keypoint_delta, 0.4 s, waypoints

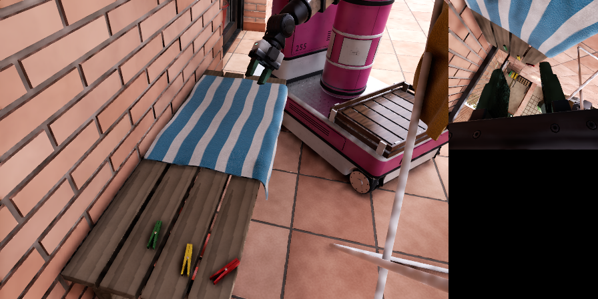R 101 460 903, -44 65 -62, 80 59 5, 40. Camera 623, 0 65 76, 100 0 0

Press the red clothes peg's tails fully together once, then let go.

R521502382515515498491523544
